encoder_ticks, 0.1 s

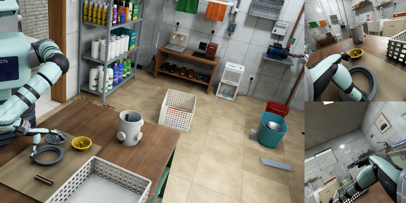R joints 23 48 17 122 -110 43 -132, 519 -247 277, 30 95 -6, 91 -27 30, 81, tips 13 -10 103, 18 89 104, 3 90 105. L joints 115 18 -108 75 -138 127 -30, 568 70 52, 51 18 -84, 32 -95 -1, 81, tips 13 31 89, 18 -110 90, 4 -110 91. Torso joints 184. Base. Camera 1340 -187 726, -63 62 -47, 63 76 16
2315,2591,2239,3438,800,2537,541,81,13,-10,103,18,89,104,3,90,105,3353,2256,815,2903,475,3495,1707,81,13,31,89,18,-110,90,4,-110,91,184,0,0,2048

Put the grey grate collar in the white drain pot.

2315,2591,2239,3438,800,2537,541,81,13,-10,103,18,89,104,3,90,105,3342,2248,814,2895,472,3489,1714,81,13,31,90,18,-109,91,4,-110,92,184,0,0,2048
